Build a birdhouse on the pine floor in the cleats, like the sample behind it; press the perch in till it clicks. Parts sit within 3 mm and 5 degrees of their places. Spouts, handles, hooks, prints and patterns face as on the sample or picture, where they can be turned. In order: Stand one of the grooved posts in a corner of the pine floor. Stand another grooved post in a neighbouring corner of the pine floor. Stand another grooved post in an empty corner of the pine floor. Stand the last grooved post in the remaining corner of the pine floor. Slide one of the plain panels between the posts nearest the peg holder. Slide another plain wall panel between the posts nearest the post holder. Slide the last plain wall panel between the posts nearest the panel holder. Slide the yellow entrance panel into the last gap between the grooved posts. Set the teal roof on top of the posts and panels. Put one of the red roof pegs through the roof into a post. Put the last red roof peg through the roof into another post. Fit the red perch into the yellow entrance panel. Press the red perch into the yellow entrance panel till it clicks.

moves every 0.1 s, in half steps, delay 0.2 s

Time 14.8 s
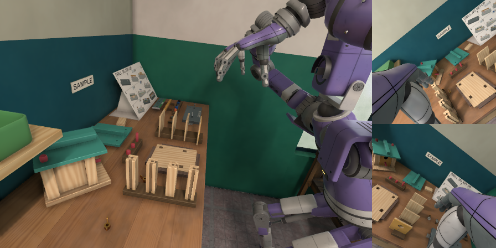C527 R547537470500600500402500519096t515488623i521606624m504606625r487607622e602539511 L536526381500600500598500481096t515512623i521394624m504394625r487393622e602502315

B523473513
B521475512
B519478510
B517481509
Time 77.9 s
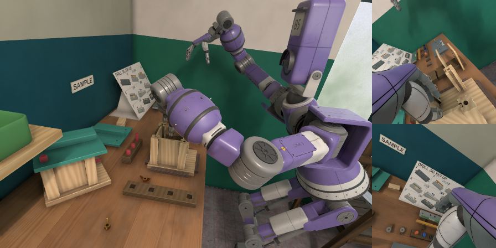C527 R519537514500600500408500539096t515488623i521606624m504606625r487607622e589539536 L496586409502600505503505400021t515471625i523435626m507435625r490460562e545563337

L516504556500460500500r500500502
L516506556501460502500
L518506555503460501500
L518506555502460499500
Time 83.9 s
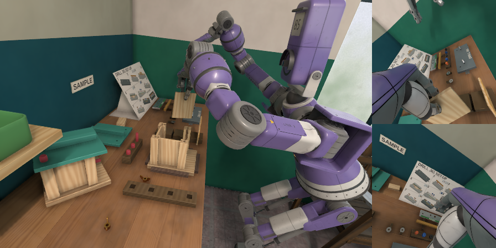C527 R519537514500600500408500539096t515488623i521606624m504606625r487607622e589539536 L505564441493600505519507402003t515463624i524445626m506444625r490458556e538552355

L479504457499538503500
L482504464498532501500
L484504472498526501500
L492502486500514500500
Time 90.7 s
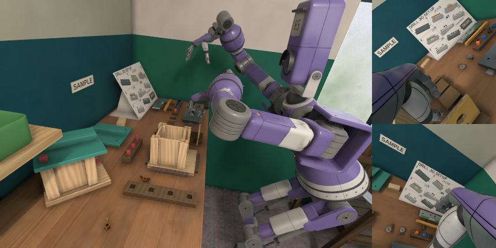C527 R519537514500600500408500539096t515488623i521606624m504606625r487607622e588539536 L524590459494600502595506468022t515472624i524435625m506435625r490460566e535552376

L518504519500474500500e511462543
L511502511500484500500
hold
hold
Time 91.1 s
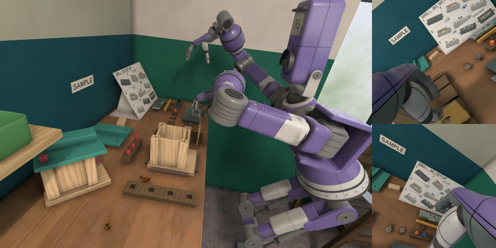C527 R519537514500600500408500539096t515488623i521606624m504606625r487607622e589538536 L528591463494600501599506486022t515472624i524435625m506435625r490460566e537547386

hold
L500506496
L502516488
L502528484
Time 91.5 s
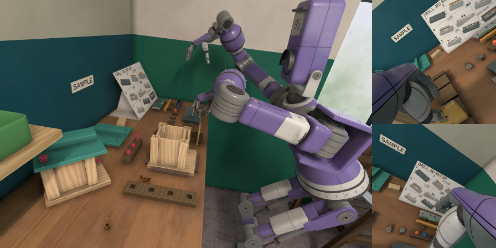C527 R519537514500600500408500539096t515488623i521606624m504606625r487607622e589538536 L528591463494600501599506487022t515472624i524435625m506435625r490460566e537547386

L502538482t500497500i500503500m500502500
L500536489t500495500i500505500m500504500
L499524496t500495500i500505500
L500514500t500495500i500505500m500504500
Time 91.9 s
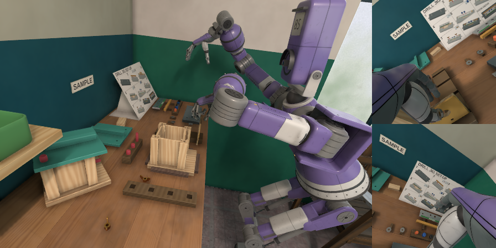C527 R519537514500600500408500539096t515488623i521606624m504606625r487607622e589538536 L529598460494600501599506487018t515470624i524437625m506437625r490460566e536551383

Lt500496500i500505500m500504500
Lt500496500i500505500m500504500
Lt500495500i500506500m500504500
Lt500499500i500501500m500504501
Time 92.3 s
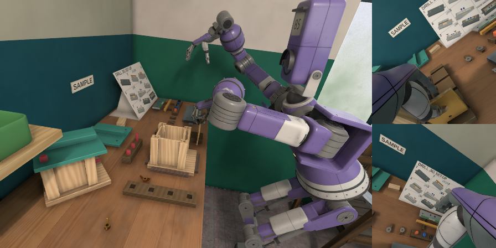C527 R519537514500600500408500539096t515488623i521606624m504606625r487607622e589538536 L529600460494600501599506487007t515465625i524443626m506442625r490460566e535552383

Lt500500499m500504500
Lt500495499i499504499m500501500
Lt501488497i498507498m500502498r500500498
L500498500t502481494i498510497m500505497r500500497
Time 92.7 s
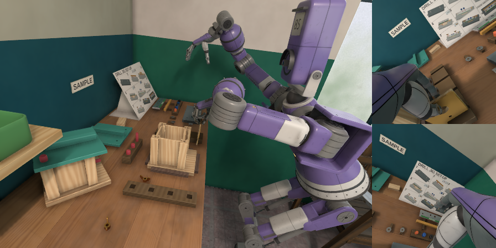C527 R519537514500600500408500539096t515488623i521606624m504606625r487607622e589538536 L529600460494600501599506487006t515465625i524444626m506445626r490460566e535552383

L500484500t502480493i498511496m500507496
L499464498m499508496r500500497
L498438494i497512496r500500497e507456486
L497418488502500499500e515430479
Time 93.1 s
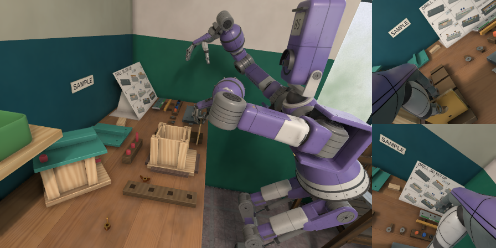C527 R519537514500600500408500539096t515488623i521606624m504606625r487607622e589538536 L529598460494600501599506487003t515463625i525445626m507444625r490460563e536551383

L496400480r500500497e520424468
L495392472504500499500e519438462
L490396459504500499500i497510496r500499497e518452454
L486408448504500499500
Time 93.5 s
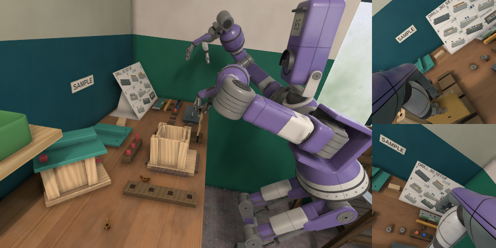C527 R519537514500600500408500539096t515488623i521606624m504606625r487607622e589539536 L528580457494600502599506487003t514463625i525446626m506444625r490460560e539537377

L473434427
L463468412504500499500t503481493r500499499
L455490402
L451502397504500500500
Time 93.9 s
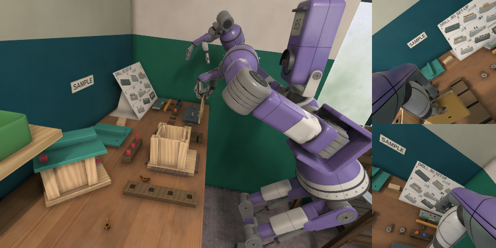C527 R520537514500600500408500539096t515488623i521606624m504606625r487607622e589538536 L524563444495600505599506487003t514463625i524446626m506444625r490459557e542534362

L451508399r500499499e525532400
L455506404502500499500e529530411
L465504423e525524434
L476504451502498499500e518516458
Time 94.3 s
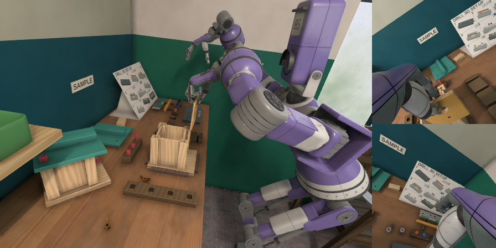C527 R519537514500600500408500539096t515488623i521606624m504606625r487607622e589538536 L513564421495600508599506487003t514463625i524446626m506444625r490457556e546541342

L489502477
hold
hold
hold
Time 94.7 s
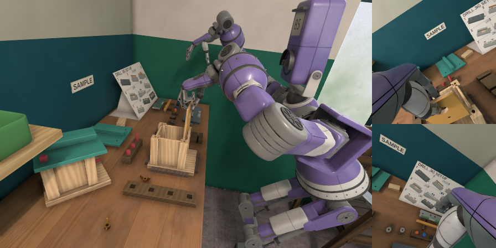C527 R519537514500600500408500539096t515488623i521606624m504606625r487607622e589538536 L510564414496600509599505488003t514463625i524446626m506444625r490457556e549543336

L500504500502492499500
L500510500506486498500
L498514501506488498500
L500514500
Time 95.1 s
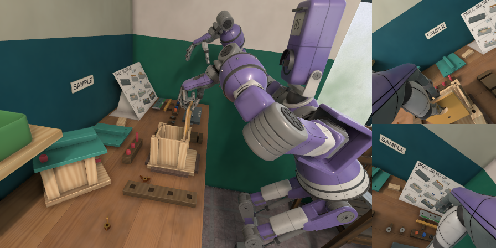C527 R519537514500600500408500539096t515488623i521606624m504606625r487607622e589538536 L510565414496599509600505492003t514463625i524446626m506444625r490457556e548543336

Lt504481493i497511495
L500504500
hold
hold
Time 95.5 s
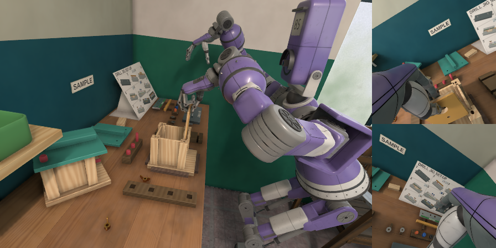C527 R520537514500600500408500539096t515488623i521606624m504606625r487607622e589538536 L510567414496599511600505495003t515463625i524446626m506444625r490457556e548544336

L500492500
L500482500
L500482500
hold
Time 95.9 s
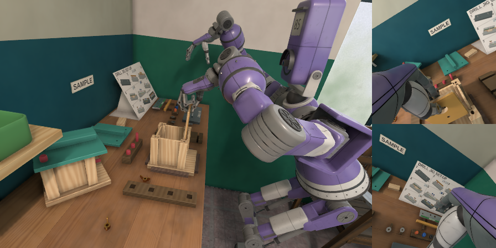C527 R519537514500600500408500539096t515488623i521606624m504606625r487607622e589538536 L509566414496599511600504495003t515463625i524446626m506444625r490457556e548543337

hold
hold
L499506498501504497500
L499512496500506496500
L498514494
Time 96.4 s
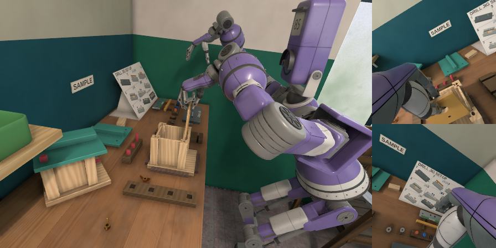C527 R519537514500600500408500539096t515488623i521606624m504606625r487607622e589538536 L509564414496599511600504495003t515463625i524446626m506444625r490457556e548543337

L499512498499502498500
L500508500
hold
hold
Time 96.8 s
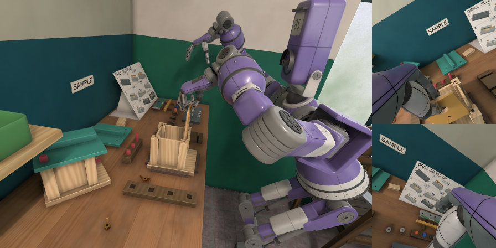C527 R519537514500600500408500539096t515488623i521606624m504606625r487607622e589538536 L509567414499599511600502492003t515463625i524446626m506444625r490457556e548545336

L501502497
L501506497501498502500
L501508497
L500510500500500500500
hold
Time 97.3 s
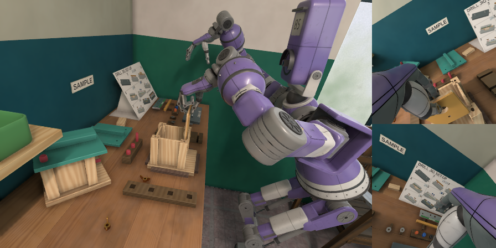C527 R519537514500600500408500539096t515488623i521606624m504606625r487607622e589538536 L509568413498599511600503493003t515463625i524446626m506444625r490457556e549545335

hold
L500500500
hold
L500502500
L500512504496500501500
L501524508492500501500
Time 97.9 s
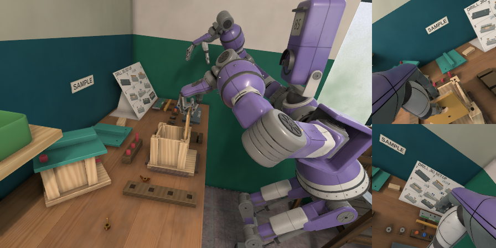C527 R519537514500600500408500539096t515488623i521606624m504606625r487607622e589538536 L509569413498599511600502493003t515463625i524446626m506444625r490457556e549546335

L501544513489500500500
L501562513490500502500e489512515
L501580508
L501584502498500501500
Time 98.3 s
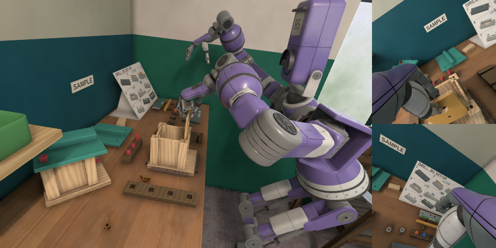C527 R519537514500600500408500539096t515488623i521606624m504606625r487607622e589538536 L509576415498600506600503493003t515463625i524446626m506444625r490457556e546548338

L500578500
L500566500
L500548500
L502528499
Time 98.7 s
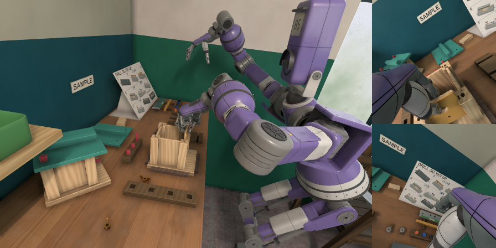C527 R519537514500600500408500539096t515488623i521606624m504606625r487607622e589538536 L509594415497600504600503493003t515463625i524446626m506444625r490457556e545556337

L500512500
hold
hold
hold
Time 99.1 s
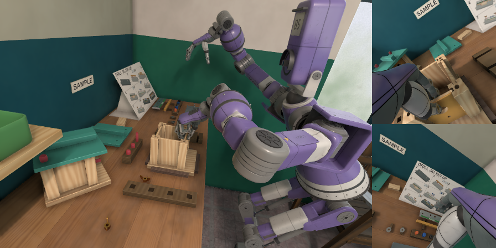C527 R519537514500600500408500539096t515488623i521606624m504606625r487607622e589538536 L509597416497600504600503493003t515463625i524446626m506444625r490457556e545557336

Lt502490497i498506498m500503499
L502502499t499500500i500501500m500501500
Lt500501500i500499500m500499500
L500500500t500502500i500498500m500498500
L500486500t500502500m500498500e501486502
L500464500t500502500i500497500m500497500e501476502
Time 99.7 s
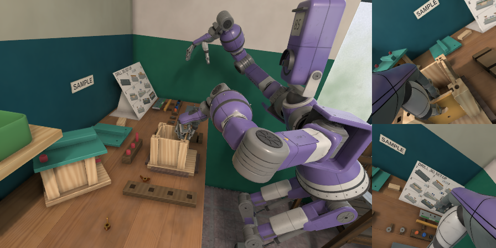C527 R519537514500600500408500539096t515488623i521606624m504606625r487607622e589539536 L510597415497600504600503493006t514465625i524444626m506443625r490457556e545557337

L500436500t501507500i500491500m500492500r500501504e503466503
L500420500i500491499r500502506e503460507
L500424500t501505499m500495500r500502508
L500450500
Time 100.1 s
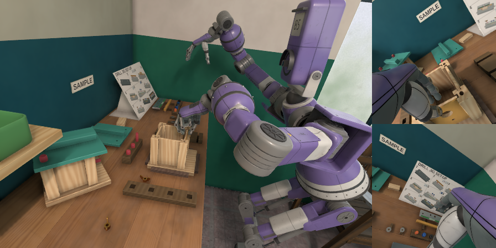C527 R519537514500600500408500539096t515488623i521606624m504606625r487607622e589538536 L510585415497600504600503493019t515470625i524437626m506436625r490458559e546551337

L500476500r500501504
Lm501500500
L500498500
Lr500500501
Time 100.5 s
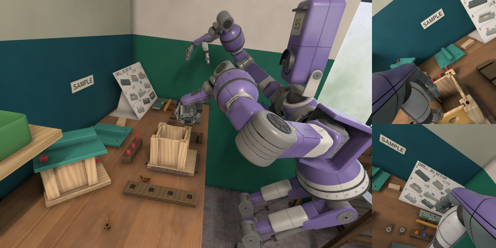C527 R519537514500600500408500539096t515488623i521606624m504606625r487607622e589538536 L510579415497600504600503493023t515472624i524434625m506435625r490460565e546548338

hold
B507500500
B519499500
B533499500
L490506502 B545499501
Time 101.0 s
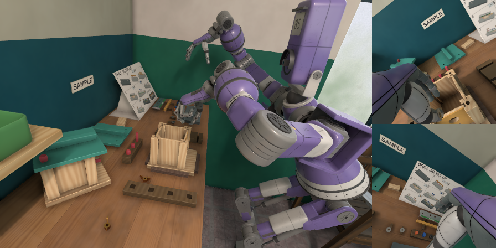C527 R519537514500600500408500539096t515488623i521606624m504606625r487607622e586538537 L509578416497600504600503493023t515472624i524434625m507435625r490460566e543548339

B555499501
B562498500
B565498500
B565498500
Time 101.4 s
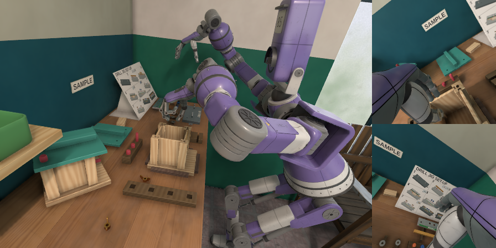C527 R495537517500600500408500538096t515488623i521606624m504606625r487607622e564538540 L485578419497600504600503493023t515472624i524434625m507435625r490460566e522548342

B561498501
B555498501
B546499501
B533499500
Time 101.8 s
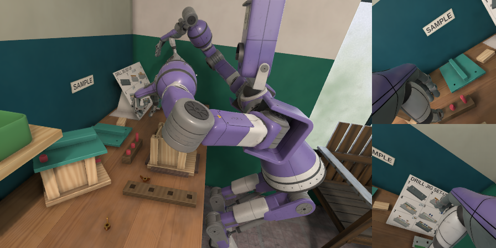C527 R469537522500600500408500538096t515488623i521606624m504606625r487607622e539538544 L459579423497600504600503493023t515472624i524434625m507435625r490460566e497548346

B520499500
hold
hold
hold
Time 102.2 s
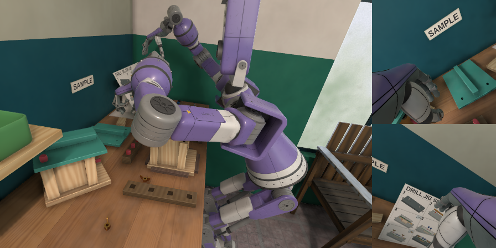C527 R459537523500600500408500538096t515488623i521606624m504606625r487607622e529538546 L449579425498600504600503493023t515472624i524434625m507435625r490460566e487548348

hold
hold
hold
hold
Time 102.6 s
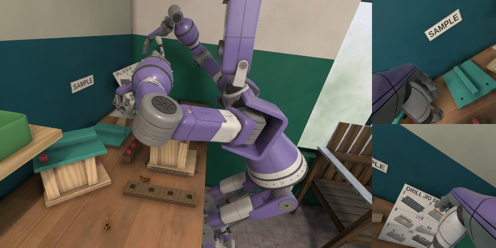C527 R460537523500600500408500538096t515488623i521606624m504606625r487607622e529538546 L450579425497600504600503493023t515472624i524434625m507435625r490460566e487548347

L493506505500510500500t500502500i500498500m500498500
L485514512500520500500t500507500i500493500m500492500
L479522517498530501500i500493500
L474524521498536501500
